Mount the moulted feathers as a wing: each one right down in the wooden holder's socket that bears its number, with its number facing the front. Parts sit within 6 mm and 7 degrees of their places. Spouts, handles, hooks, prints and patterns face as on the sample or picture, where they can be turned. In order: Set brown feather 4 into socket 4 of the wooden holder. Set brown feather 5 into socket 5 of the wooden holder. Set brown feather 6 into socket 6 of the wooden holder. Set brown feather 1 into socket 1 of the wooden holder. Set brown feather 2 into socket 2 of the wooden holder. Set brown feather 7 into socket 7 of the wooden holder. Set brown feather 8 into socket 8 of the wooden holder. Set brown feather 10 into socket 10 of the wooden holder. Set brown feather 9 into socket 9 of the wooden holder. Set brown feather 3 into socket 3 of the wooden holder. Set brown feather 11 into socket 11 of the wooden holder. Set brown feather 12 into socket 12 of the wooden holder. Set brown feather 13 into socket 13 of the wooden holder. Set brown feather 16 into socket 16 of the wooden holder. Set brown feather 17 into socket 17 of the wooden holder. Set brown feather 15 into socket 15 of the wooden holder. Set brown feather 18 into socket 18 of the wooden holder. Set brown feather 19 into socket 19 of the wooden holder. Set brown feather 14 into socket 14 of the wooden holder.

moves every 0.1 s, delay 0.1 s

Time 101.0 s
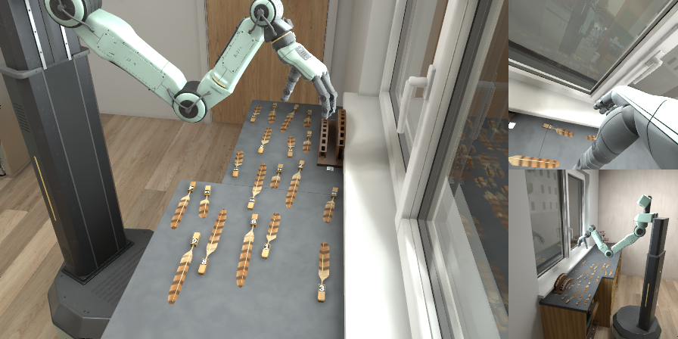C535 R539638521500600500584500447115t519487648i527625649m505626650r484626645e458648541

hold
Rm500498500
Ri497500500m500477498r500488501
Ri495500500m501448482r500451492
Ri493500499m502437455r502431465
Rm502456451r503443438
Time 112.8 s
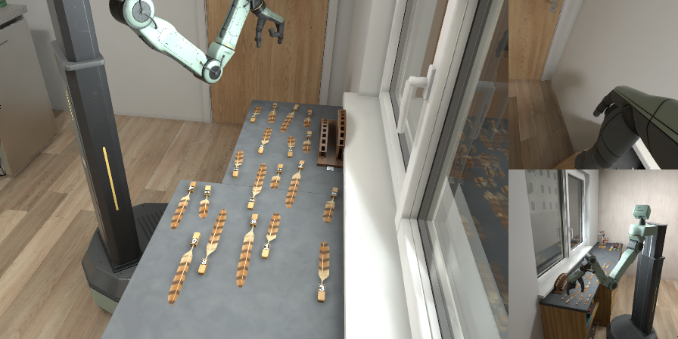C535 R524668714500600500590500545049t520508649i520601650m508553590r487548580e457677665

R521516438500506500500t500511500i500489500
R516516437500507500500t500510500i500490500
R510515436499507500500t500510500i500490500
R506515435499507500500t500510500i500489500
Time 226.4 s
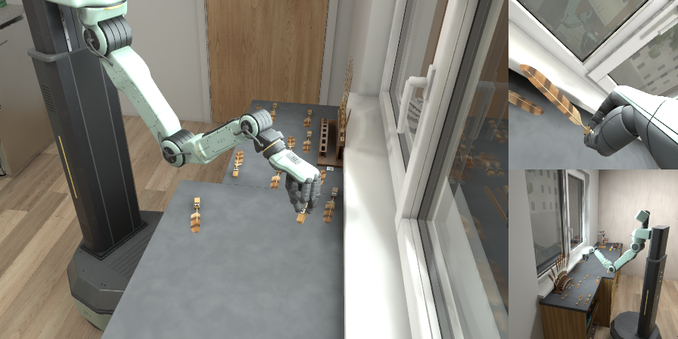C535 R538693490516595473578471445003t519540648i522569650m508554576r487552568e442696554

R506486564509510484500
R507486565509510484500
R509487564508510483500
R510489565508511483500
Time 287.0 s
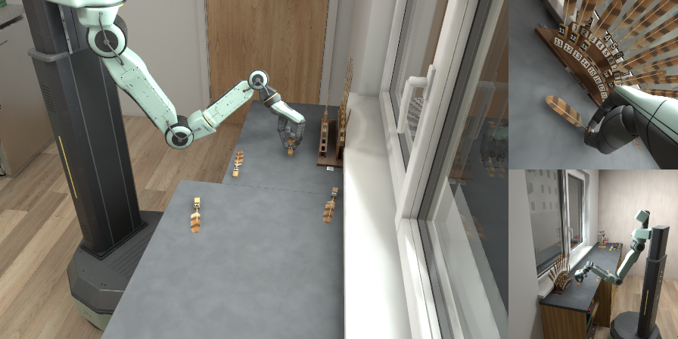C535 R536713592499596471598495480001t518541649i521571650m508552583r487549574e436704595

R508477506514517482500m500500496r500501497
R509479507517521478500t502510497i502491497m500500496r500501497
R508482508518522477500t502512496i502489496m500501497r500501497
R508485509518521477500t502514495i502487495m500501498
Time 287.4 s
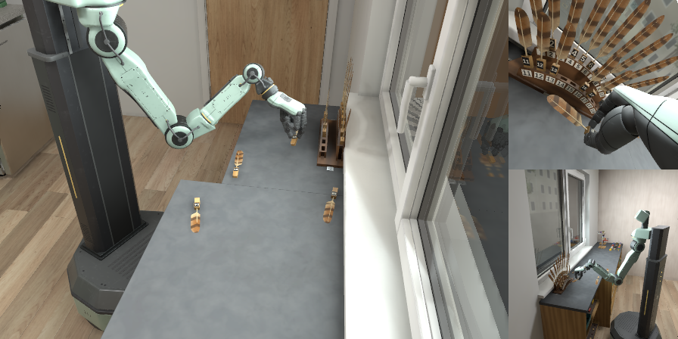C535 R541704596521597490585477452002t519541649i522571650m508552578r487550570e433706595

R508487509517520478500t502516495i502485495m500501498r500501498
R508489508516520479500t502517495i502483494m500501499r500501499
R508490509516519479500t503518495
R508492509515519479500i503482494
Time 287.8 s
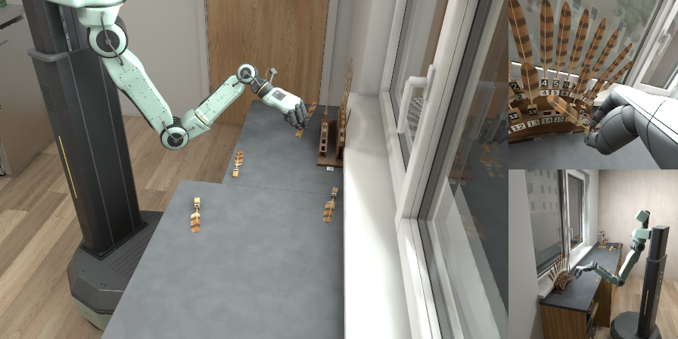C535 R546697601555584504552470420002t519542649i521571650m508554576r487551567e428707597

R508492509515519480500t503518494
R509492510516519480500
R511492511516519480500
R512493511515518480500
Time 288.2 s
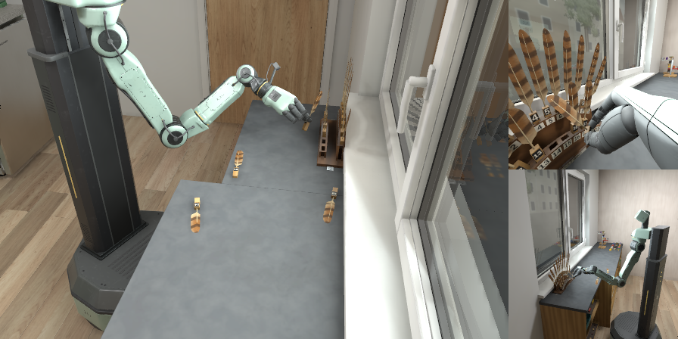C535 R551693605576565503522479405001t519542649i521571650m508554576r487551567e429706602

R514493511515518480500
R515495511515518481500
R518499509514516483500
R520505507512514485500t502515495i503484494
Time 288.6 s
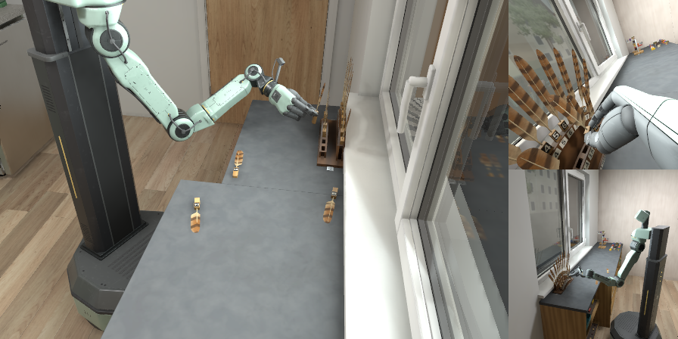C535 R558689609591541492492499400001t519542649i521571650m508554576r487551567e436701608

R518509503508509490500t502509497i502489496m500500499
R513509500t501508498i501491497
R507506499501501500500t502511497i501490497
Rt501510497i501491497
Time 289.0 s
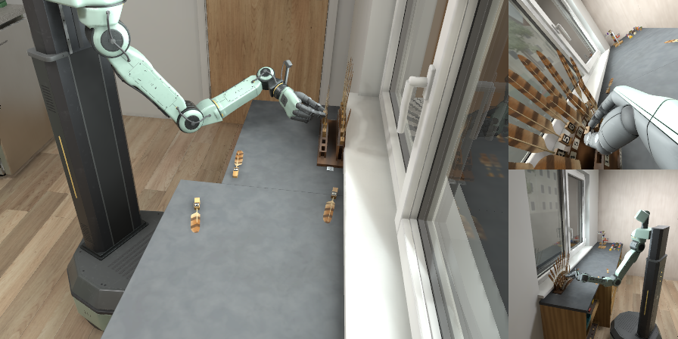C535 R565693610594531485481510402003t519541649i521571650m508554575r487551567e442697611

Rt501509498i501492498
hold
Rt502509498
R500502499498499499500i502491497
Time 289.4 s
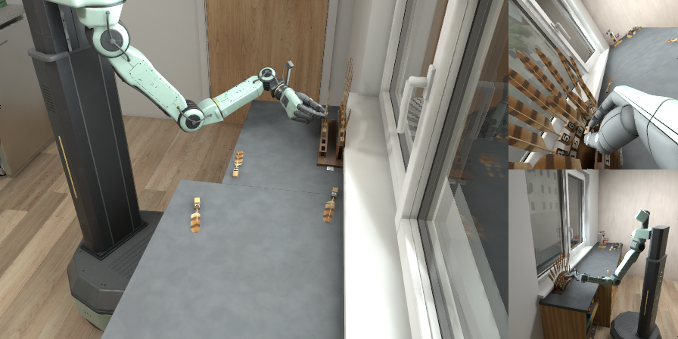C535 R565693610594531485481510402003t518541649i521571650m508554575r487551567e442697611

R500505500496499498500
R499508500
R499508500
R500505500
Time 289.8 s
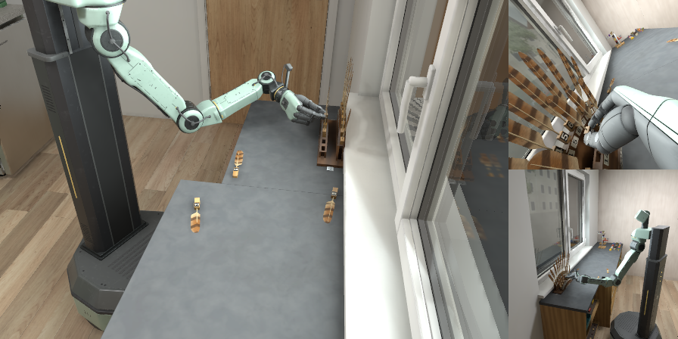C535 R565695610594529485482506402002t519541649i522571650m508554575r487551567e441698611

hold
Rt501511497i501489497m500500501
Rt501513496i501487496
Rt501515495i502485495
